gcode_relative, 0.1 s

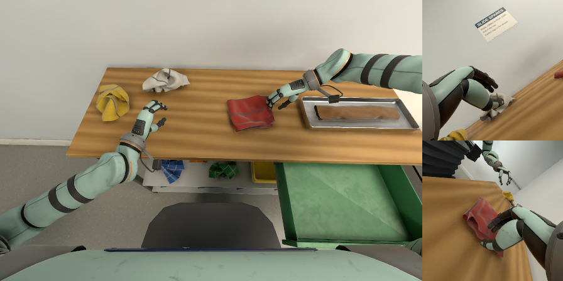R 510 -233 891, -1 22 -98, -7 97 22, 26, tips 13 20 104, 18 59 105, 4 58 105. L 438 148 943, 73 -34 -60, -61 7 -79, 23, tips 12 -21 104, 18 -57 106, 4 -57 106. Base. Head 0 55. Camera 125 0 1355, 47 0 -88, 0 -100 0

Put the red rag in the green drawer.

T1 G91 G1 X-1.1 Y-2.5 Z6.6 A-0.8 B0.2 C-0.4 S26.0
T2 G91 G1 X0.0 Y0.0 Z0.0 A0.0 B0.0 C0.0 S23.1
